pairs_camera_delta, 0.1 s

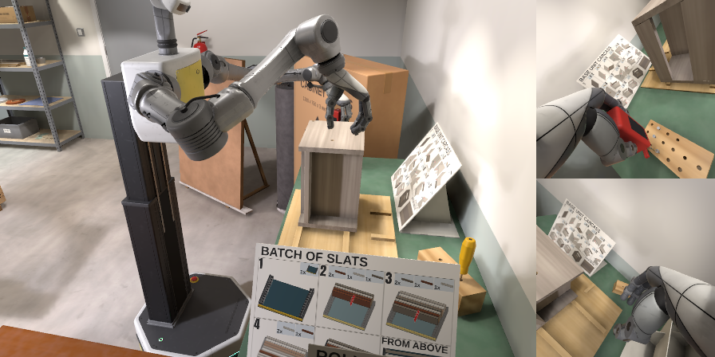R 190 -136 968, -14 86 48, 99 15 3, 43, tips 14 21 134, 25 80 135, 7 81 136, -11 81 131. L 309 -253 1689, 5 89 46, -68 -31 67, 35, tips 14 -25 134, 27 -75 136, 8 -77 136, -11 -64 130. Base. Camera 1509, -3 -89 -45

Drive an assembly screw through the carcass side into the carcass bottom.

R: position x=+0 y=+0 z=+0 rotation rx=+0.1 ry=+0.0 rz=+0.0 grip=+1 thumb thumb_x=+0 thumb_y=-1 thumb_z=+0 index index_x=+0 index_y=+0 index_z=+0 middle middle_x=+0 middle_y=+0 middle_z=+0 ring ring_x=+0 ring_y=+1 ring_z=+0 | L: position x=+0 y=-6 z=-3 grip=-15 thumb thumb_x=-1 thumb_y=-49 thumb_z=-23 index index_x=-4 index_y=+29 index_z=-11 middle middle_x=-2 middle_y=+20 middle_z=-8 ring ring_x=+0 ring_y=-3 ring_z=+1 | base forward=+0 left=+0 turn_left=+0.0
